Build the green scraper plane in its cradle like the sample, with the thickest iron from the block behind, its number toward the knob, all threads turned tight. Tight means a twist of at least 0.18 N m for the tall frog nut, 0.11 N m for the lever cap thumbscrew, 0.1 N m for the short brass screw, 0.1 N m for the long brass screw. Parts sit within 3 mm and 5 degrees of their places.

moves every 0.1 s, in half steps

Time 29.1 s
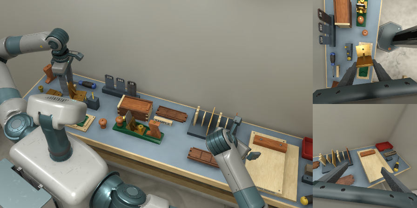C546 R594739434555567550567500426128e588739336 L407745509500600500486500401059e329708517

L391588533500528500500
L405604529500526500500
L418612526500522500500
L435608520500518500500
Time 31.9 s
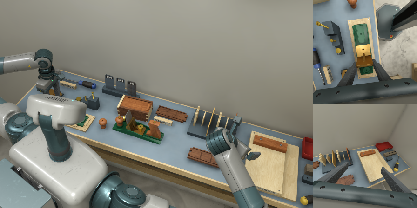C546 R594739434555567549567500426128e588739336 L385777517499600498466498406059e305720496

L498504496507500498500
L500508497
L500510497
L500510497
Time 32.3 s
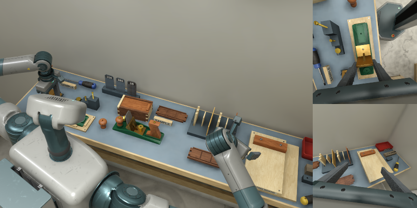C546 R594739434555567549567500426128e588739336 L385779517499600500466500406059e304720495

L500510497
L500510497
L500510497
L500510497
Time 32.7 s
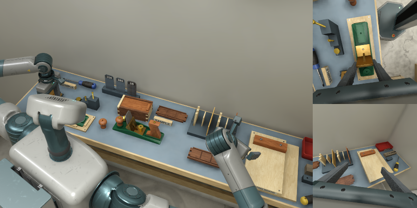C546 R594739434555567549567500426128e588739336 L385781517499600500466500406059e304720495

L500510497
L500510497
L500506497
L500502497
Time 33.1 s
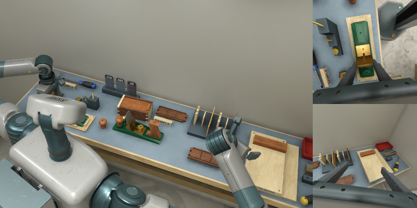C546 R594739434555567549567500426128e588739336 L385783517499600500466500406059e304720495

hold
hold
L500496497
L501498498500500500517
hold
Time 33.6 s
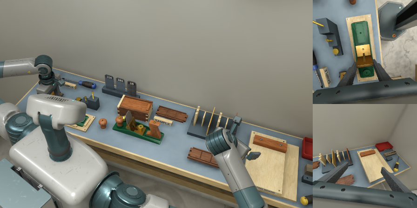C546 R594739434555567549567500426128e588739336 L385783516499600500466500406059e303720494

hold
L498498499
hold
hold
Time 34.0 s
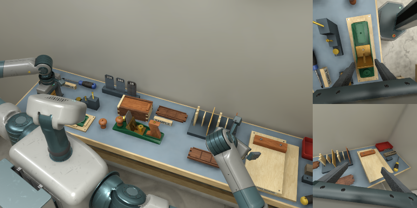C546 R594739434555567549567500426128e588739336 L385783517499600500466500406076e304720495

L500466497
L500434497
L500404497
L500398497
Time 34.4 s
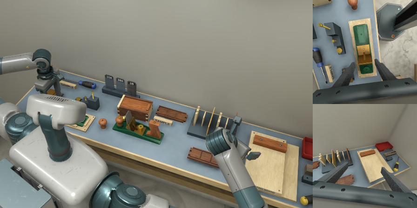C546 R594739434555567549567500426128e588739336 L385773516500600500466500406076e304719495

L498422499
hold
hold
hold
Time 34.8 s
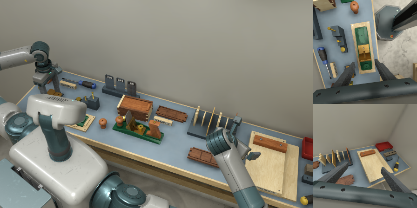C546 R594739434555567549567500426128e588739336 L385766517499600500466500406076e305718497

hold
L500498497
hold
L501498496
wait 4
B496505500
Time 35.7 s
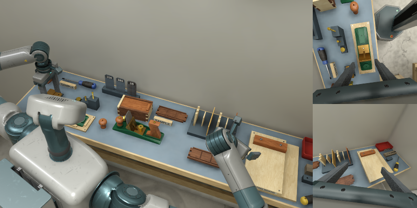C546 R594739434555567549567500426128e588739336 L385766516499600500466500406076e305718497

B489514500
B481525500
R487490497501500498500 B474534500
R488492498 L490502500 B468542500
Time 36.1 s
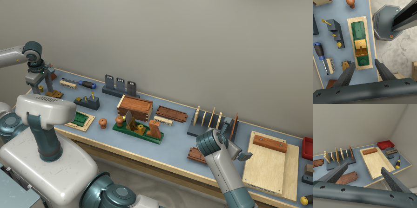C546 R583739433555567550567500426128e577739336 L374765516499600500466500406076e294718496

B463547500
B461550500
B460551500
B461551500
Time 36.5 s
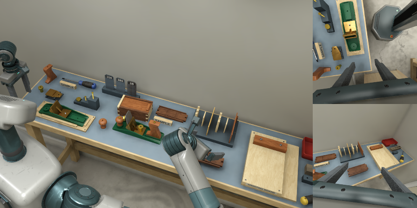C546 R556739432555567550567500426128e550739334 L347766515499600500466500406076e267718496

B464548500
B468542500
B473535500
B479527500
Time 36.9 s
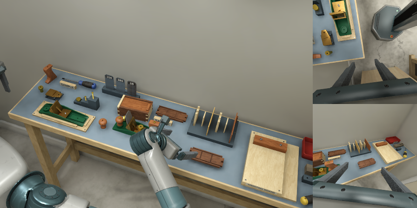C546 R532739432555567550567500426128e527739334 L323766515500600500466500406076e244718495

B487517500
B494507500
hold
hold
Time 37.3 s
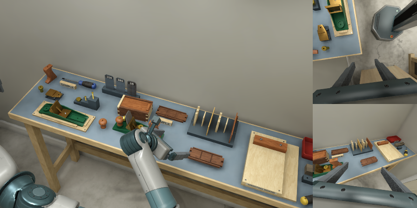C546 R527739432555567550567500426128e521739333 L318766514500600500466500406076e239718496

hold
hold
hold
hold
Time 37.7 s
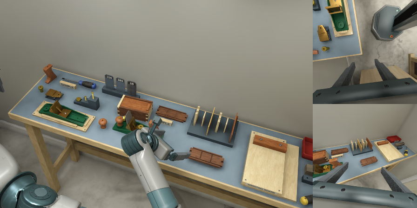C546 R527739432555567550567500426128e521739334 L318766514499600500466500406076e239718495

hold
hold
L526504528500484500468
L551510561500468500500
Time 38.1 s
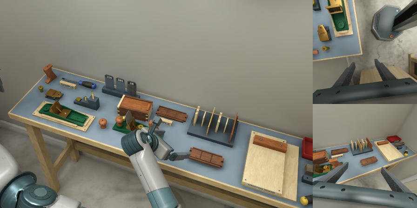C546 R527739432555567550567500426128e521739334 L319766514499600500466500406076e239718496

L574516587500454500500
L582518596500450500500
L582518596501448498500
L580516595503448500500
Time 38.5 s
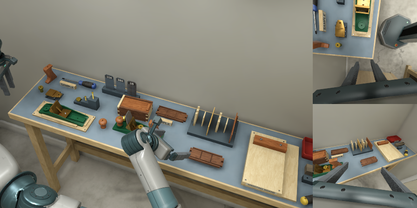C546 R527739432555567550567500426128e521739334 L332769530499600499493499400044e252720509

L580516595503448500500e589506568
L582516596503450500500e592504564
L582518599503450500500e593504559
L580522595503450500500e593508554
